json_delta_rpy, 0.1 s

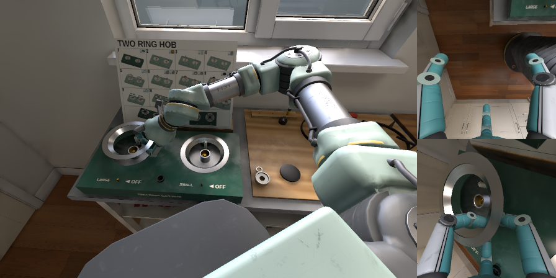R 528 -12 92, 36 50 -78, -47 -63 -62, 0, tips 0 -8 131, 5 3 130, -6 3 130. L 416 366 289, 0 0 -100, 0 -100 0, 142, tips 0 82 147, 71 -41 147, -71 -41 147. Base. Head -25 49. Camera 95 -35 560, 59 -28 -75, -43 -90 0

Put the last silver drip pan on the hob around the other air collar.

{"right": {"position": {"x": 0.7, "y": 0.8, "z": -0.5}, "grip": 0.08}, "left": {"position": {"x": 0.9, "y": 0.9, "z": -0.7}}}
